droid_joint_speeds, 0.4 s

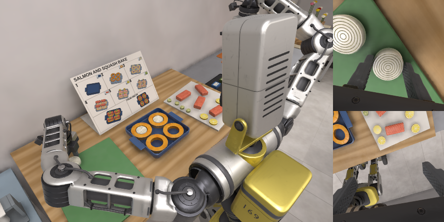R joints -5 138 37 82 -40 115 -157, 325 -325 424, 0 0 -100, 0 -100 0, 110. L joints 99 49 -112 66 -78 79 57, 538 381 36, 0 0 -100, 68 -73 0, 50. Torso joints 395. Base. Camera -89 412 755, 57 -50 -65, -64 -77 3

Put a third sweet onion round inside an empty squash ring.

[0.00, 0.00, 0.00, -0.01, 0.00, 0.01, 0.00, 0.00, 0.28, -0.01, -0.09, 0.27, 0.08, 0.13, 0.23, 0.55, -0.002, 0.000, 0.000, 0.000]
